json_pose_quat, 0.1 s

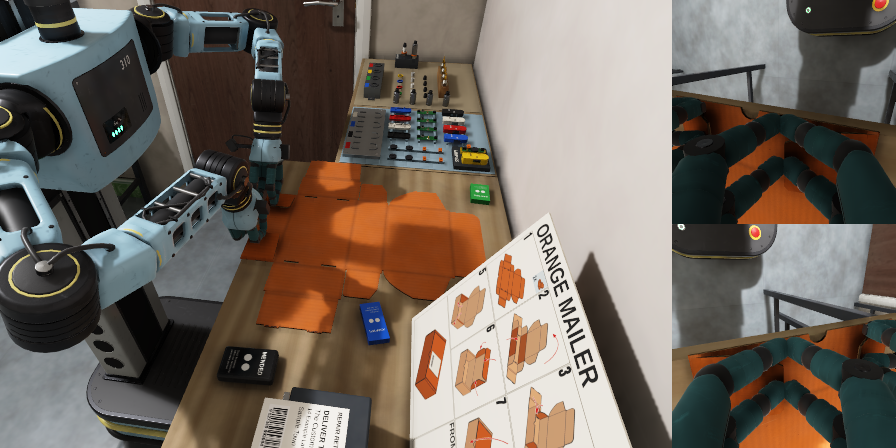R 349 -43 32, 0 42 -91, 1 91 42, 0, tips 18 -3 131, 19 8 131, -19 6 131, -19 -6 131. L 349 58 32, -1 -42 -91, 1 91 -42, 0, tips 18 3 131, 19 -8 131, -19 -6 130, -19 5 130. Base. Camera 613 -686 634, -11 74 -66, 99 14 0
{"right": {"position": [0.349, -0.043, 0.032], "rotation": [0.001, -0.003, -0.976, -0.217], "gripper": 0.000, "thumb": [0.018, -0.003, 0.131], "index": [0.019, 0.008, 0.131], "middle": [-0.019, 0.006, 0.131], "ring": [-0.019, -0.006, 0.131]}, "left": {"position": [0.349, 0.058, 0.032], "rotation": [0.003, -0.005, -0.976, 0.217], "gripper": 0.000, "thumb": [0.018, 0.003, 0.131], "index": [0.019, -0.008, 0.131], "middle": [-0.019, -0.006, 0.130], "ring": [-0.019, 0.005, 0.130]}, "base": [0.000, 0.000, 0.000]}

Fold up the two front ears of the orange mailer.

{"right": {"position": [0.349, -0.061, 0.065], "rotation": [0.000, -0.002, -0.976, -0.217], "thumb": [0.018, 0.000, 0.129], "index": [0.019, 0.000, 0.127], "middle": [-0.019, 0.000, 0.128], "ring": [-0.019, 0.000, 0.128]}, "left": {"position": [0.350, 0.075, 0.065], "rotation": [0.002, -0.005, -0.976, 0.217], "thumb": [0.018, 0.000, 0.129], "index": [0.019, 0.000, 0.128], "middle": [-0.019, 0.000, 0.128], "ring": [-0.019, 0.000, 0.128]}}
